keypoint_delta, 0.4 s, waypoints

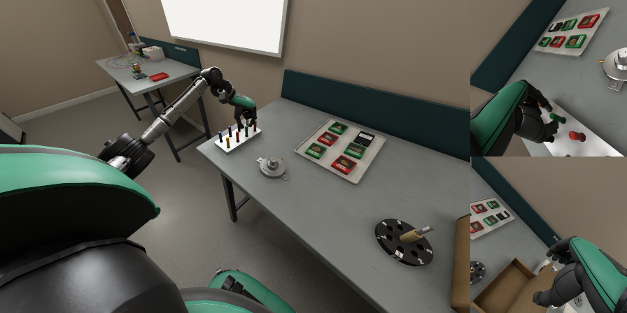R 497 41 28, 0 100 0, 55 0 84, 70, tips 15 4 125, 21 89 126, 4 89 125, -12 90 122, -27 88 109. L 19 369 527, 1 100 0, -97 1 -24, 9, tips 15 -30 124, 15 -63 125, 6 -43 74, -10 -40 66, -21 -39 59. Base. Head 33 40. Camera 1293, -5 72 69, 100 7 0

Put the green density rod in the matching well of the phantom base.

R500500501498501495502501503t500500500i500500500m500500500r500500500l499503499 L500505500509499502492499498t500495499i501506499m500500500r500500499l500500499 B500500501 E497500
